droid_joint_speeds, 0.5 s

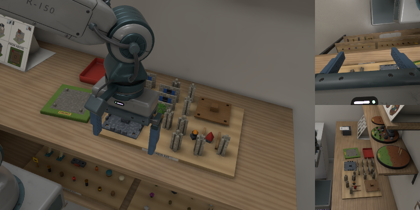R joints 17 -12 -40 126 -8 64 -52, 205 -273 266, 0 0 -100, 0 100 0, 110. Torso joints 533. Camera -165 -442 685, 75 22 -63, 35 -93 9

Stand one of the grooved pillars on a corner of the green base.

[-0.03, 0.13, 0.01, -0.08, 0.09, -0.02, 0.07, 0.66, 0.000]
